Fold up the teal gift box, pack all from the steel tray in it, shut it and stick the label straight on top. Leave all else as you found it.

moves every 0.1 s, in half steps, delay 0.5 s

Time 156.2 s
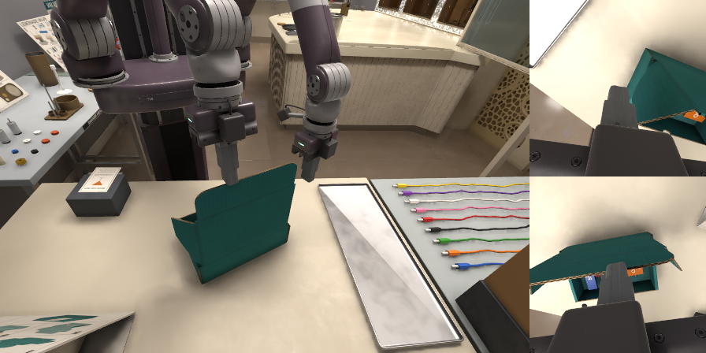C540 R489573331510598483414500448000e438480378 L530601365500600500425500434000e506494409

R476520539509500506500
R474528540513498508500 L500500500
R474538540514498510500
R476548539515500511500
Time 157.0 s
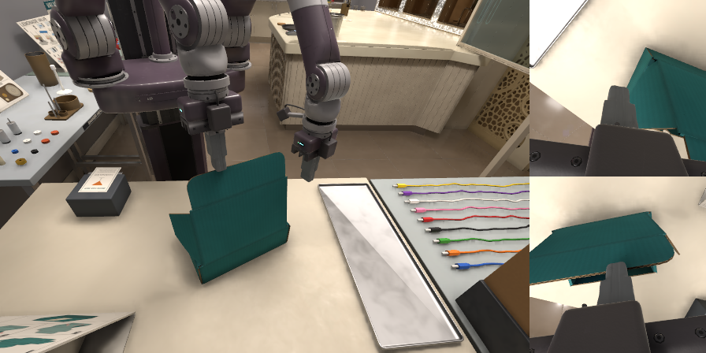C540 R481575342509599487415501448000e434475383 L530601366501600500425500434000e506494408

R495544506
R500542497
R506540488
R509536481
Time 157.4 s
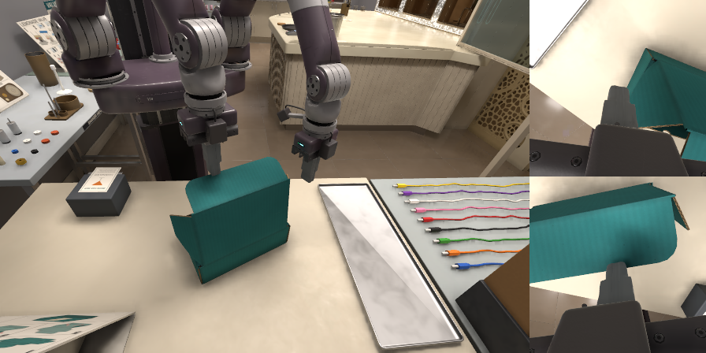C540 R478584349502600497415500448000e437478381 L531601365500600500425500434000e506494408

R509526484
R498494501
R487458516
R482424513497502500500
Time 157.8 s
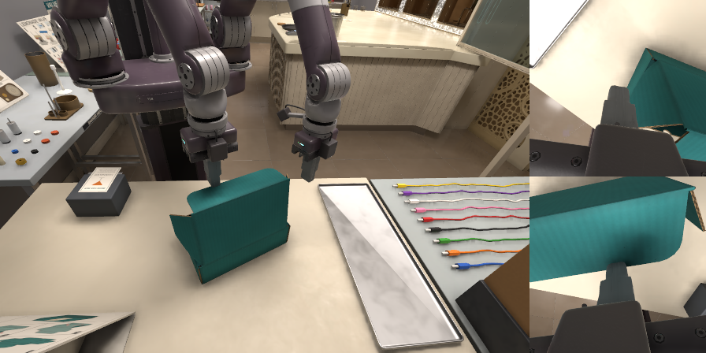C540 R477593350500600500415500448000e441484378 L530601366501600500425500434000e506494409

R477410494496502498500
R453434464499504498500
R427472441501506502500
R414496429501508502500
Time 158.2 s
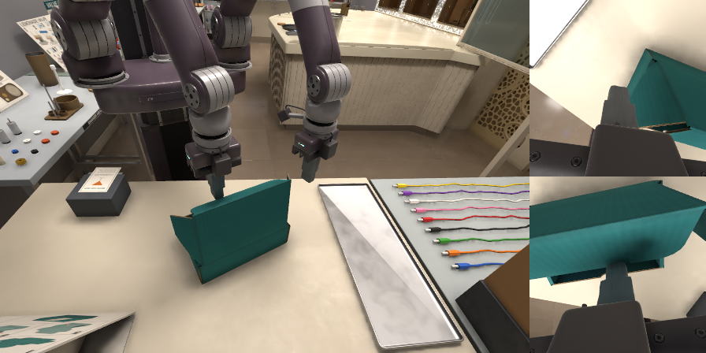C540 R479597347500600500415500448000e443487376 L531601365500600500425500434000e506494409

R414506429501510502500
R432526430501512502500
R455550432501514502500
R487574436500514503500
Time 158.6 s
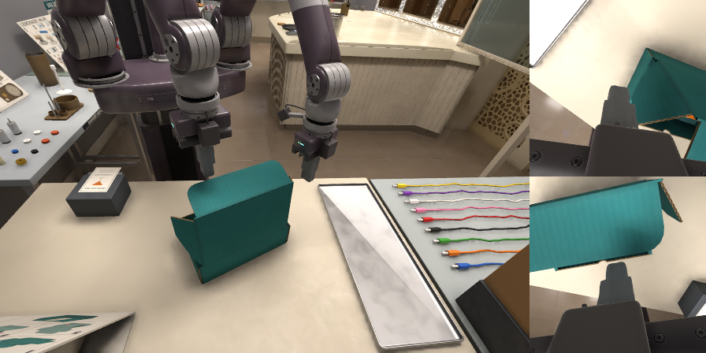C540 R473582346502600498414501449000e434477380 L530601366500600500425500434000e506494409

R508582445498512501500
R511556470498508501500
R503518490497504500500
hold
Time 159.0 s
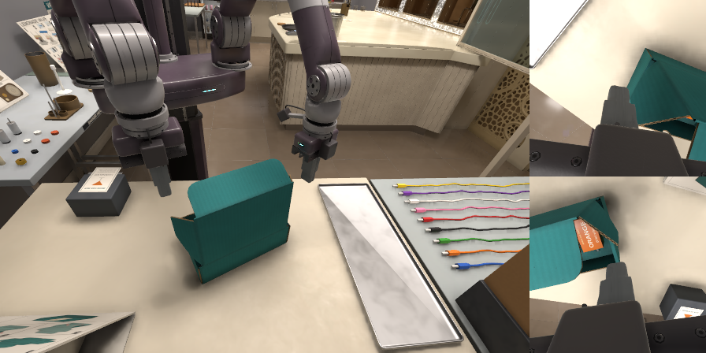C540 R456584330501600500410501456000e426479371 L530601365501600500425500434000e506494409

R498496504
hold
hold
R502500499
